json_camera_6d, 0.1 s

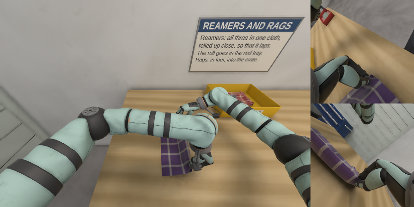R 133 77 595, -35 72 60, -94 -27 -23, 0, tips 13 31 105, 17 42 105, 6 42 104. L 142 230 418, -39 71 59, -92 -30 -25, 0, tips 12 -29 104, 18 -39 104, 5 -40 105. Base. Head 0 30. Camera 490, 0 -77 -64
{"right": {"position": [0.133, 0.077, 0.595], "rotation": [0.004, 0.643, -0.765, -0.936, -0.266, -0.229], "gripper": 0.000, "thumb": [0.013, 0.031, 0.105], "index": [0.017, 0.042, 0.105], "middle": [0.006, 0.042, 0.104]}, "left": {"position": [0.142, 0.230, 0.418], "rotation": [0.001, 0.635, -0.772, -0.922, -0.297, -0.246], "gripper": 0.000, "thumb": [0.012, -0.029, 0.104], "index": [0.018, -0.039, 0.104], "middle": [0.005, -0.040, 0.105]}, "base": [0.000, 0.000, 0.000], "head": [0.001, 0.522]}

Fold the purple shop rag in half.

{"right": {"position": [0.146, 0.085, 0.602], "rotation": [0.004, 0.643, -0.766, -0.920, -0.298, -0.255], "gripper": 0.000, "thumb": [0.016, 0.060, 0.090], "index": [0.016, 0.024, 0.096], "middle": [0.004, 0.034, 0.100]}, "left": {"position": [0.155, 0.239, 0.424], "rotation": [0.001, 0.635, -0.773, -0.904, -0.329, -0.272], "gripper": 0.000, "thumb": [0.017, -0.058, 0.091], "index": [0.015, -0.021, 0.094], "middle": [0.004, -0.031, 0.100]}, "base": [0.000, 0.000, 0.000], "head": [0.001, 0.520]}
